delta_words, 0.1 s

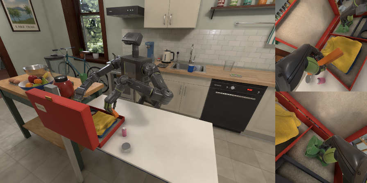R -493 639 773, -4 99 -12, -34 -13 -93, 0, tips 16 45 122, 22 57 126, 4 57 125, -12 51 122, -28 52 110. L -181 498 713, -1 100 0, 81 1 58, 21, tips 16 -28 125, 21 -64 126, 5 -65 126, -12 -64 121, -27 -61 109. Base. Camera 1469, 0 45 89, 100 -1 0

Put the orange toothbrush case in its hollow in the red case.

R right 1 away 2 tipaway 2 tipright 1 open 21t499479503i499514500m500515500r500520501l499519500 L right 0 close 15t501483495i499511496m500503499r500501500l500500500 B500500500
